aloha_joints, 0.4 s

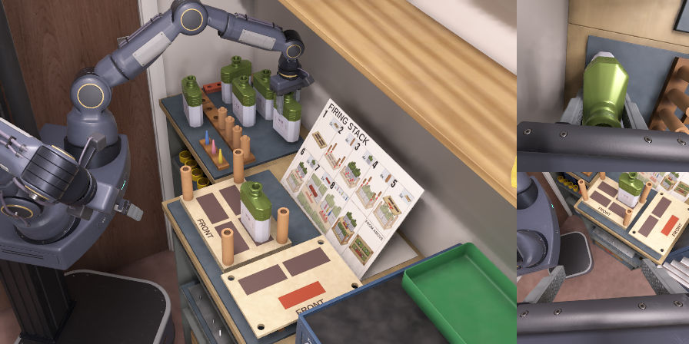R joints -9 -3 -33 81 13 100 -102, 350 -338 440, 10 53 -84, 98 -18 0, 110. L joints 21 50 -8 54 -12 68 -68, 572 471 127, 0 -1 -100, -72 -70 0, 46. Torso joints 567. Base. Camera 789 -1114 1300, -14 73 -67, 98 20 1
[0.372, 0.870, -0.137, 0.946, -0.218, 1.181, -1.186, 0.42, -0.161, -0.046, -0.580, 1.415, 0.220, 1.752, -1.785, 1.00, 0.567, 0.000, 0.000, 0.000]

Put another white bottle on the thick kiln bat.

[0.237, 0.698, -0.145, 1.099, -0.249, 1.235, -1.086, 0.36, -0.161, -0.047, -0.580, 1.416, 0.220, 1.752, -1.785, 1.00, 0.567, 0.000, 0.000, 0.000]
